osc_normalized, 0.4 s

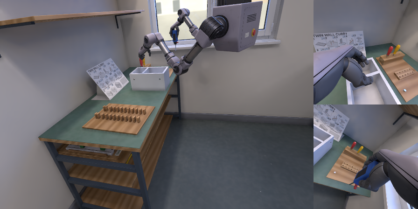R 694 -177 1190, 1 0 -100, 93 37 1, 36, tips 15 22 124, 23 72 125, 5 73 124, -13 73 122, -33 69 109. L 657 234 1099, 28 -55 -79, -87 -48 3, 39, tips 15 -20 125, 23 -74 126, 5 -74 125, -13 -75 122, -34 -75 109. Base. Camera -551 1167 1417, 69 -56 -47, -67 -73 -11

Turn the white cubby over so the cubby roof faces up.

[0.000, 0.000, 0.000, 0.000, 0.000, 0.000, 0.56, 0.008, 0.004, 0.000, 0.000, 0.000, 0.000, 0.000, 0.000, 0.000, 0.000, 0.000, 0.000, 0.000, 0.000, 0.000, 0.175, -0.009, -0.390, 0.400, 0.133, -0.083, 0.18, 0.000, 0.000, 0.000, 0.000, 0.000, 0.000, 0.000, 0.000, 0.000, 0.000, 0.000, 0.000, 0.000, 0.000, 0.000, 0.000, 0.000, 0.000]
